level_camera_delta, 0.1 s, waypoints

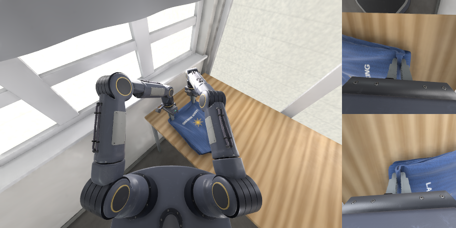R 168 690 614, 15 98 -15, 67 -21 -71, 8. L 5 691 458, 16 98 -16, -67 22 71, 9. Base. Head 0 54. Camera 754, 0 81 58, 100 0 0

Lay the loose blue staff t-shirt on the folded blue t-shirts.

R500501500501500501497 L499502500501500500507 B500500500 E496497
